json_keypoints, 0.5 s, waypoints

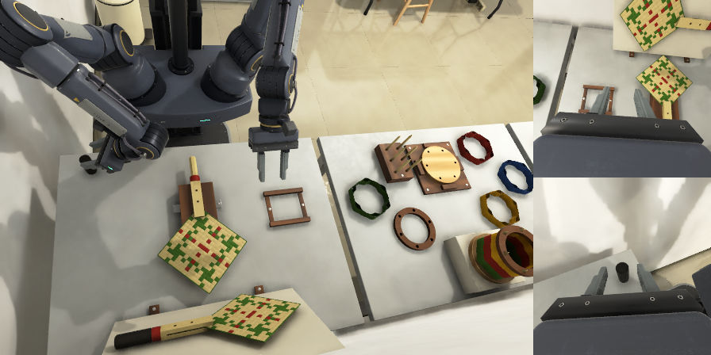R 341 -267 101, -25 -75 -62, -95 32 0, 54. L 512 180 226, 64 0 -77, 0 -100 0, 44. Base. Camera 835 -40 942, -39 25 -88, 20 96 19
{"right": {"points": [370.7, -177.0, 174.9, 376.1, -278.4, 101.1, 306.3, -255.2, 100.8]}, "left": {"points": [434.3, 179.8, 317.7, 511.6, 148.0, 226.0, 511.4, 211.7, 225.8]}, "base": [0.0, 0.0, 0.000]}

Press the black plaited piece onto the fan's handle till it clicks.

{"right": {"points": [365.7, -197.4, 128.4, 370.7, -298.7, 54.6, 301.7, -275.6, 54.2]}, "left": {"points": [434.3, 178.2, 317.8, 512.0, 147.9, 225.8, 511.1, 211.6, 226.2]}, "base": [0.0, 0.2, 0.001]}
